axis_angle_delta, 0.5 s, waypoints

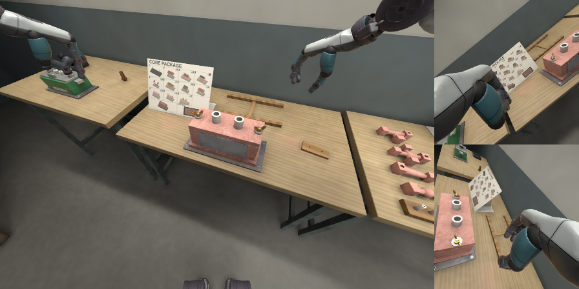R 708 -313 350, 1 0 -100, 88 48 1, 51, tips 21 22 153, 30 94 154, 6 94 155. L 702 466 386, 0 -1 -100, -87 50 -1, 0, tips 30 -54 100, 26 -60 154, 8 -55 93. Base. Head 0 51. Camera 209 -1 616, 63 0 -78, 0 -100 0

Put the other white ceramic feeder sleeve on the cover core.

right position: -0.2 -12.8 3.9; rotation: -0.17 0.19 0.97 1.0; gripper: 5.2; thumb: 0.0 0.0 0.0; middle: 0.0 -0.1 0.0
left position: 0.0 0.1 0.0; thumb: 0.0 0.0 0.0; index: 0.0 0.2 0.0; middle: 0.0 0.0 0.0
base: 0.0 0.0 0.0
